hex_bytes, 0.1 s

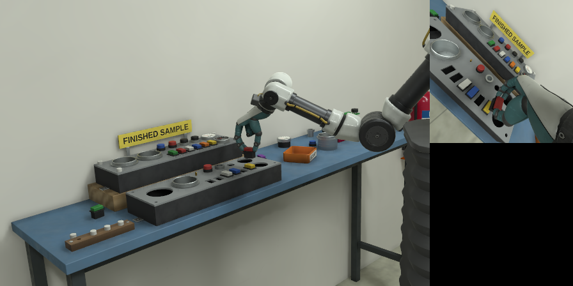R 85 403 1523, 0 100 -1, -79 0 61, 27, tips 15 27 124, 24 68 125, 7 69 125, -10 42 56, -22 41 51. Base. Camera 535, -1 24 97, 100 6 0

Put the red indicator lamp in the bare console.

92F8347EA8047F7896DFC800800800800800800800800800800800800800800800800800800
